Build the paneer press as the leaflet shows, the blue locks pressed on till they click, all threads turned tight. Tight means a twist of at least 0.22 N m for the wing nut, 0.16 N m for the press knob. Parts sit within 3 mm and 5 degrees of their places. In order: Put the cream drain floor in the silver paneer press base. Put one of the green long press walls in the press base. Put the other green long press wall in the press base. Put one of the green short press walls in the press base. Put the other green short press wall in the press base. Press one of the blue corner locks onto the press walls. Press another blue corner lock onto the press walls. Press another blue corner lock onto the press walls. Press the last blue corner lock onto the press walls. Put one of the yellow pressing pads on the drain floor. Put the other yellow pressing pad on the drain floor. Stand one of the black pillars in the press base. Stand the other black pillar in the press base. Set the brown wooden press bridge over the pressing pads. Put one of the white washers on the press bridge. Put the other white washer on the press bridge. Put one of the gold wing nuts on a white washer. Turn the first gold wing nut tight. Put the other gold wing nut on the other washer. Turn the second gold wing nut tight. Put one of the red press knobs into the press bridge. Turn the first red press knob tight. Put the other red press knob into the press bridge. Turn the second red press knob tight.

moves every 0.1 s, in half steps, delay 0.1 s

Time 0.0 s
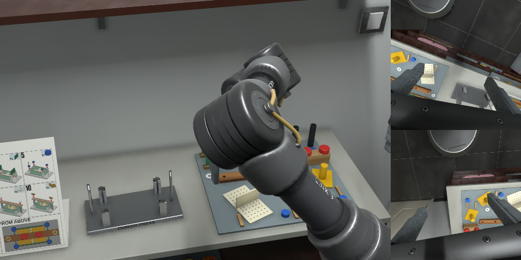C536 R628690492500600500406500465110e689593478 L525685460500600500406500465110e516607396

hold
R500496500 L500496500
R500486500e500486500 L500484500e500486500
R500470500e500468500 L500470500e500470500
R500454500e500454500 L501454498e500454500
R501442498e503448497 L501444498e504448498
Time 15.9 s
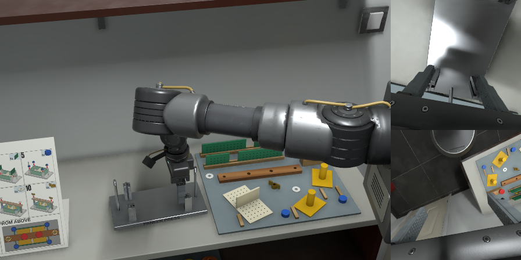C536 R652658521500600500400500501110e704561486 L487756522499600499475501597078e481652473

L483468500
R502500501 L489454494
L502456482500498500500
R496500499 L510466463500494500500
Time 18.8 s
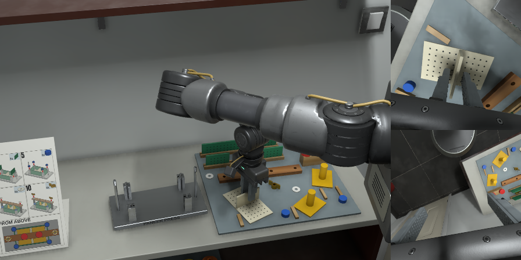C536 R652658522500600500400500501110e704561486 L537758520500600500448500585022e492656496

L500500500500500500478
hold
hold
hold
hold
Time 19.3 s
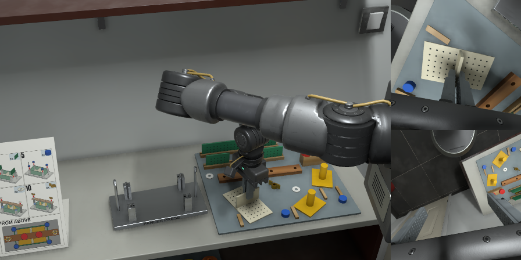C536 R652658522500600500400500501110e704561486 L537758520500600500448500585004e492656496

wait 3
L501482498
L499464497500498500500
L490448486500492500500
L474444470500482500500
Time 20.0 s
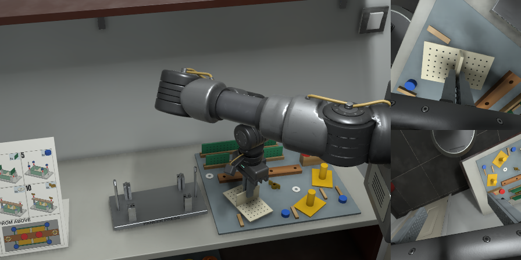C536 R652658522500600500400500501110e704561486 L537755520500600500447500585004e491654495

L451442445500466500500
L428442426500454500500
L405446419500444500500
L389454424500440500500
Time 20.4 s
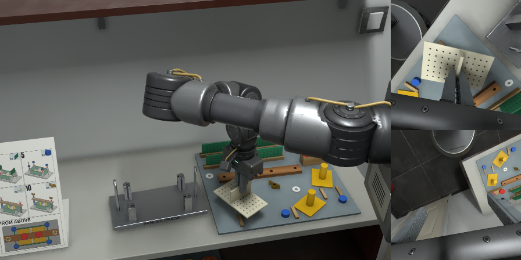C536 R653658522500600500400500501110e704561486 L529744511500600500432500573004e483649481

L377470445497436501500
L368484467497436501500
L366496502499436502500
L367502530499436502500
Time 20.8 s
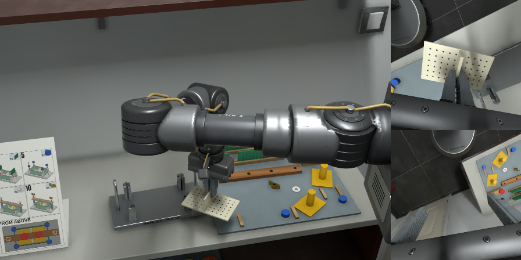C536 R652658521500600500400500501110e704561486 L507738500501600500408501540004e477648453

L374504558499436502500
L385502577500436500500
L407500580501446503500
L429500571501456503500
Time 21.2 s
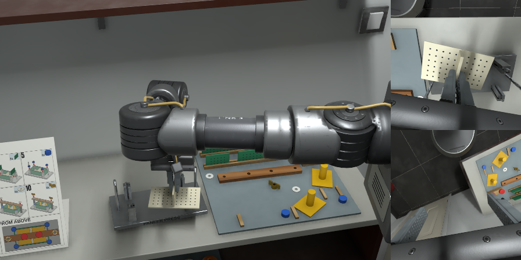C536 R652658521500600500400500501110e704561486 L483738508501600500400501499004e477648452

L455504552501470503500
L475508536501482503500
L490512518501492503500
L497514508
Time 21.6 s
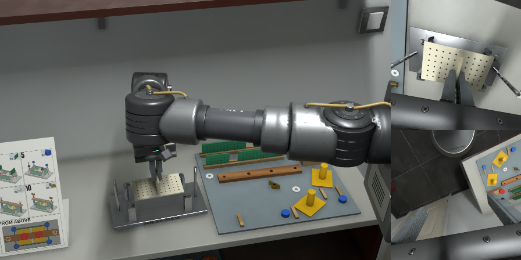C536 R652658522500600500400500501110e704561486 L472739518500600500403500476004e478648462

hold
L502504501500500500500
hold
hold
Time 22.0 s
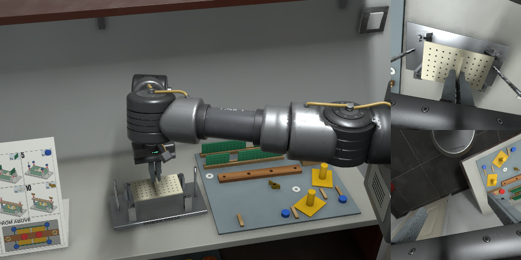C536 R652658522500600500400500501110e704561486 L472741519500600500403500475004e478648464

hold
L500506500
L499514502
L499518502
L502516501
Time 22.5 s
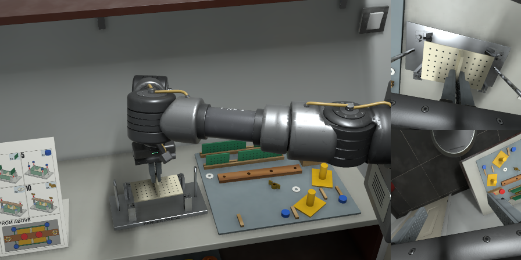C536 R652658521500600500400500501110e704561486 L472742519500600500403500475004e478649464

L502510501
hold
hold
hold
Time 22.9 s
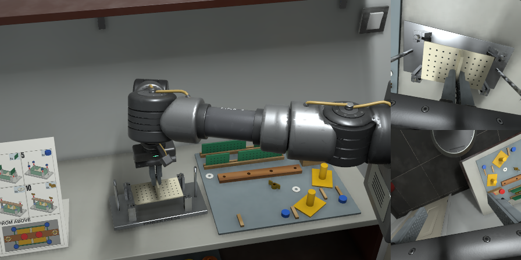C536 R652658522500600500400500501110e704561486 L472745520500600500403500475004e479649465

L500506500
L500518500
L500534500
L500542500
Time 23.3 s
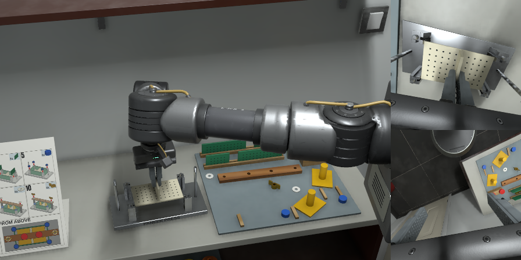C536 R652658521500600500400500501110e704561486 L472747520500600500403500475004e479650466

L500544500
L500538500
L501528498
L501516498
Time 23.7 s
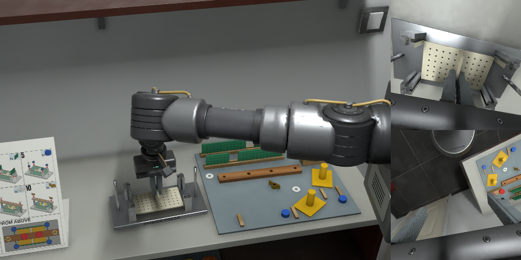C536 R652658522500600500400500501110e704561486 L472755520500600500403500475004e479652468

L502508501
hold
hold
L500502500
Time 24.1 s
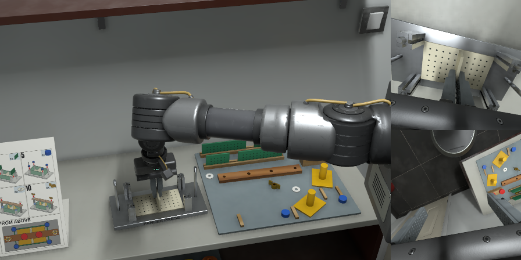C536 R653658521500600500400500501110e704561486 L472756520500600500403500475004e480653469

hold
L500502500500502500514
hold
hold
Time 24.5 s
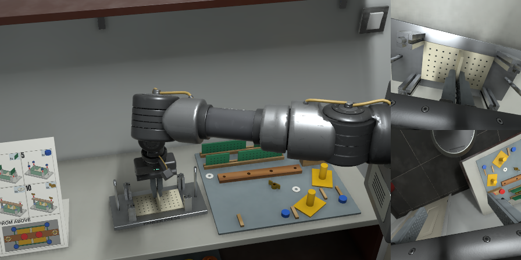C536 R652658521500600500400500501110e704561486 L472756520500600500403500476007e480653469

L500502500
L500492500
L500476500
L500464500
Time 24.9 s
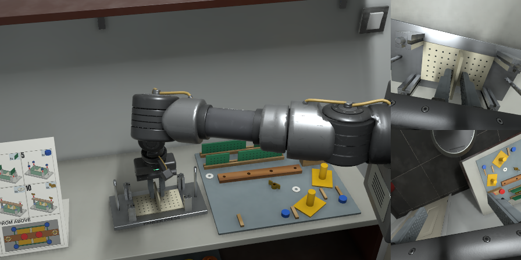C536 R652658522500600500400500501110e704561486 L472756520500600500403500476018e480653469

L501460498
L499466508500504500500
L497474528500512500500
L506484557500528500500
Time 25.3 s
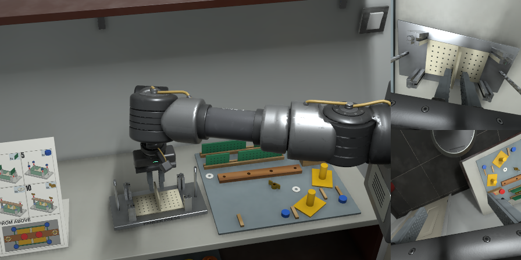C536 R652658521500600500400500501110e704561486 L472749520500600501403500477018e479651467

L521492586498544499500
L550498606500558500500e536496603
L579500608500564500500e542498604
R502500501 L602500597499568502500e546498594
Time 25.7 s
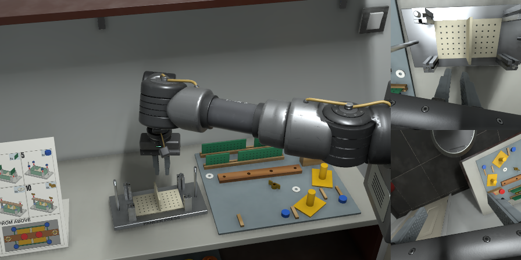C536 R652658522500600500400500501110e704561486 L477748536500600500400500507018e483651480

L617502583499570502500e547502584
L626502571500570500500e548500576
L630504564500570500500e552496575
L632506558500570500500
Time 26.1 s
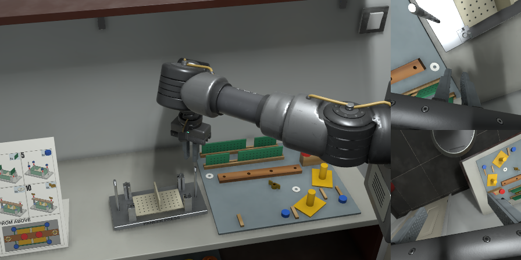C536 R652658521500600500400500501110e704561486 L499748552500600500414500550018e492651497

L636506553500570500500
L638506548500570500500
L639504546500570500500
L628506540500564500500
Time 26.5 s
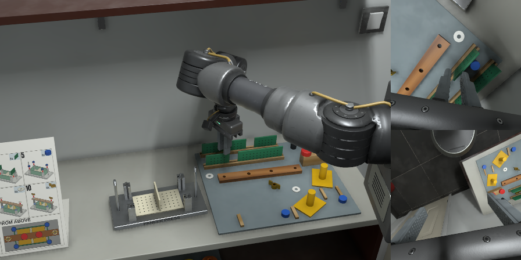C536 R652658522500600500400500501110e704561486 L525749562500600500446500584018e503651511

L607506533501554498500
L581506524501540498500e552496539
L554502516501528498500e537494528
L530500510500516500500
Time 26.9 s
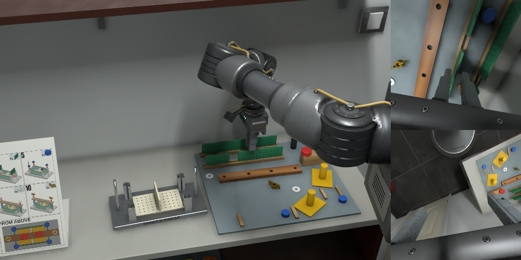C536 R652658522500600500400500501110e704561486 L544750568500600500476500597018e516652522

hold
hold
hold
L515500501
L530500504
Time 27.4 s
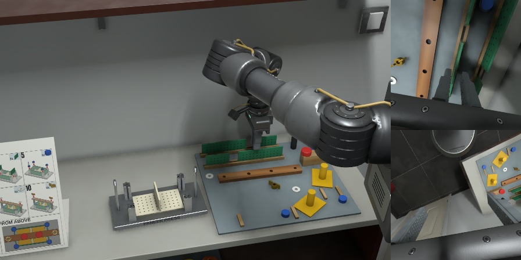C536 R652658522500600500400500501110e704561486 L547750569500600500481500598018e519651524

L536500506
L528500505
L516500503
L506500500
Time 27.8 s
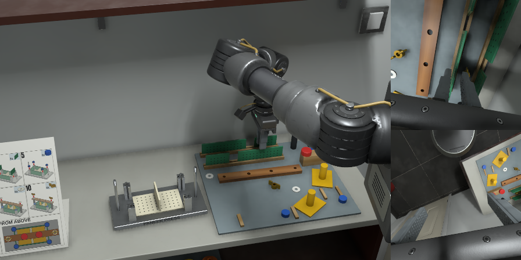C536 R652658522500600500400500501110e704561486 L552750570500600500481500598018e522651526

hold
hold
hold
L516498503
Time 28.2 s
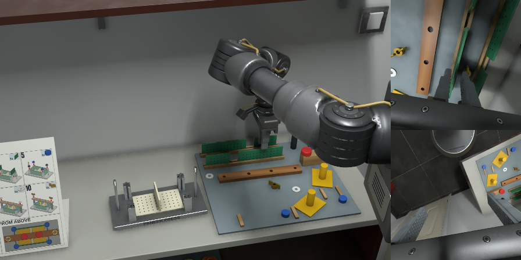C536 R652658521500600500400500501110e704561486 L553751570500600500481500598018e523652526

L528498505
L533498507
L526500505
hold
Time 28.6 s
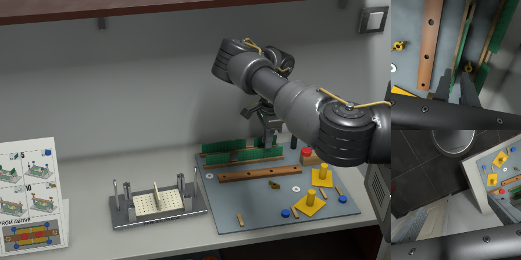C536 R652658522500600500400500501110e704561486 L557750571500600500481500598018e525652527

L506500500
hold
hold
hold
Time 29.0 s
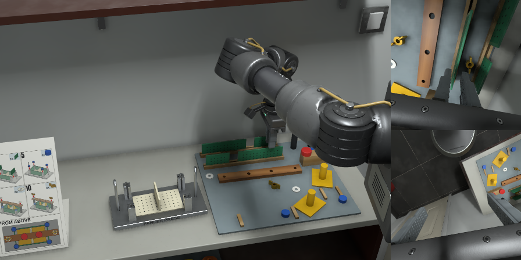C536 R652658522500600500400500501110e704561486 L559750571500600500481500598018e527652528

L518500504
L534500505
L540500507
L532500507
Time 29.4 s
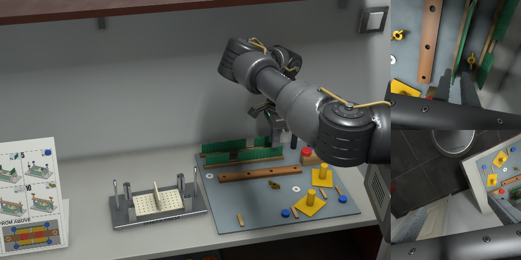C536 R652658522500600500400500501110e704561486 L563750572500600500481500598018e530653530

L520500505
L508500501
hold
hold
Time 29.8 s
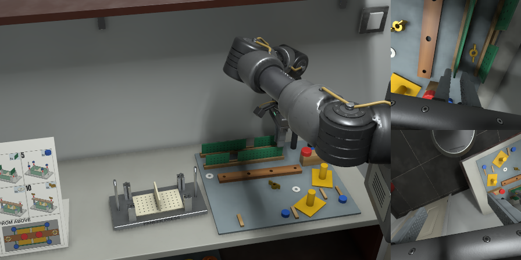C536 R652658522500600500400500501110e704561486 L566750573500600500481500598018e532653531

hold
L516500503
L532498505
L540498507
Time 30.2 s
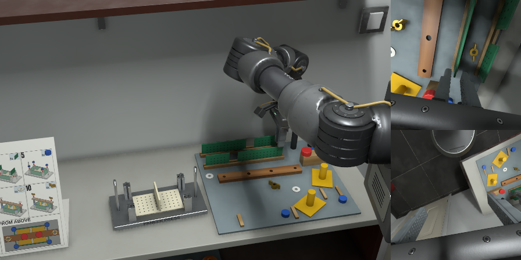C536 R652658522500600500400500501110e704561486 L567750573500600500481500598018e532653531

L532500505
L518500502
hold
hold
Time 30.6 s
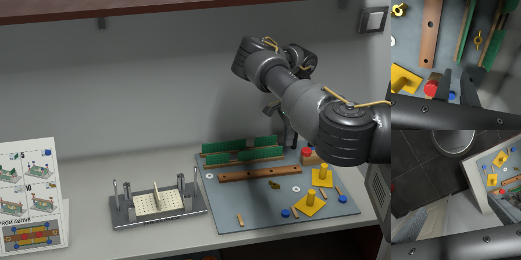C536 R653658522500600500400500501110e704561486 L573750574500600500481500598018e537654533

hold
hold
L500514500
L500526500
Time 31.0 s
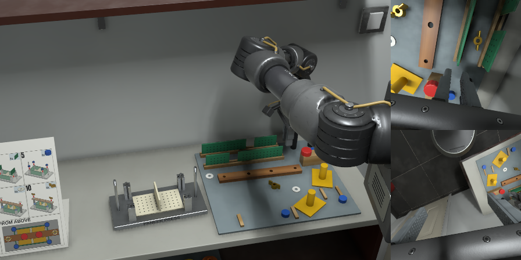C536 R652658522500600500400500501110e704561486 L572751574500600500481500598018e537654533

L500532500
L499526502
L500522500
L501516498
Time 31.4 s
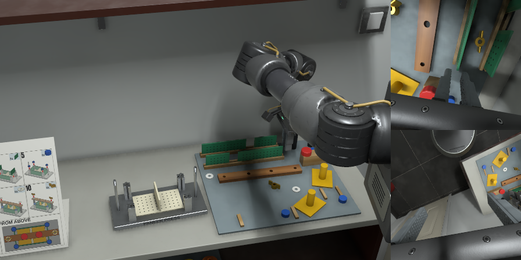C536 R652658522500600500400500501110e704561486 L572756574500600500481500598018e539658533

L503508499
hold
hold
L500500500500500500482
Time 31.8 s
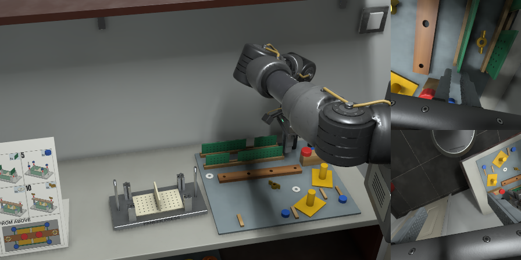C536 R652658522500600500400500501110e704561486 L572757574500600500481500598018e539658533

hold
hold
hold
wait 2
L500500500500500500518
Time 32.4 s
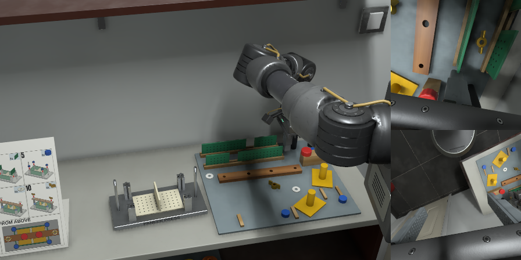C536 R652658522500600500400500501110e704561486 L572757574500600500481500598000e539658533

hold
hold
hold
L500496500
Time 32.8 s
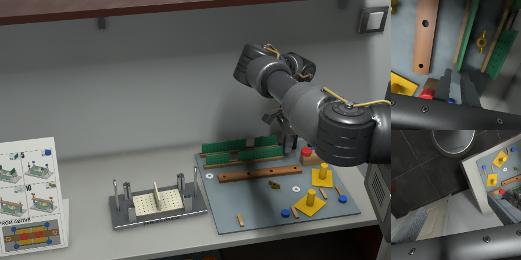C536 R652658522500600500400500501110e704561486 L572758574500600500481500598018e539658533

L500492500
L500484500e497486501
L500480500e497480501
L500474500
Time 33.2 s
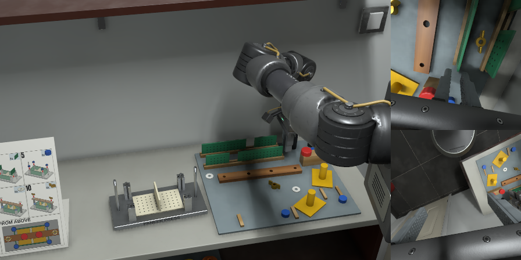C536 R652658522500600500400500501110e704561486 L572756574500600500481500598018e539657533

L500474500
L491476497
L475482493
L444488489
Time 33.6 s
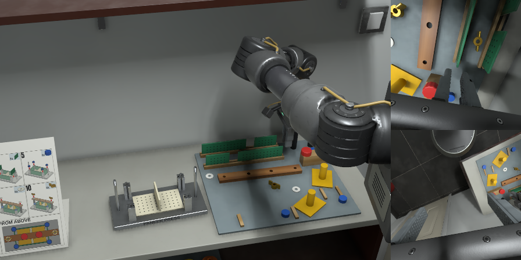C536 R652658522500600500400500501110e704561486 L572751574500600500481500598018e537654533

L415494483
L399498480
L401500481
L423500484
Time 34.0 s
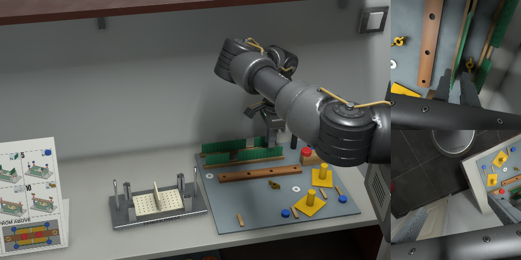C536 R652658522500600500400500501110e704561486 L556750571500600500481500598018e526652528

L449502489
L474502495
L490502499
hold
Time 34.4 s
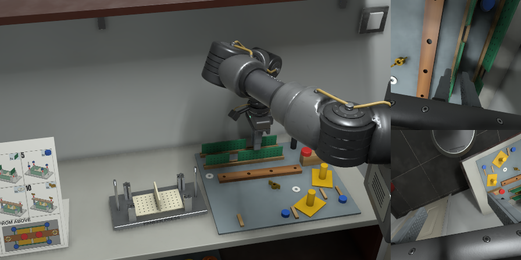C536 R652658522500600500400500501110e704561486 L547750569500600500481500598018e519652523

hold
hold
L500512500
L500524500e506510502
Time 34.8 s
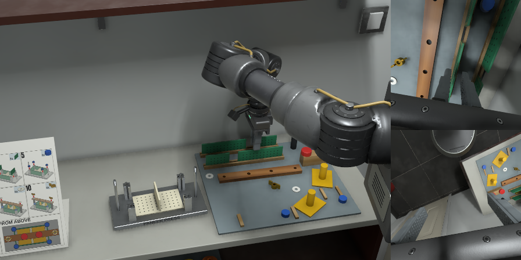C536 R652658522500600500400500501110e704561486 L546751569500600500481500598018e519652523

L500530500e508512503
L502528501
L502522501
L500516500
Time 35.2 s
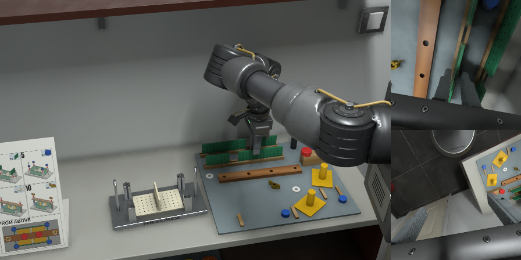C536 R652658522500600500400500501110e704561486 L547757569500600500481500598018e521655524

hold
hold
L501500498
L501500498500500500482
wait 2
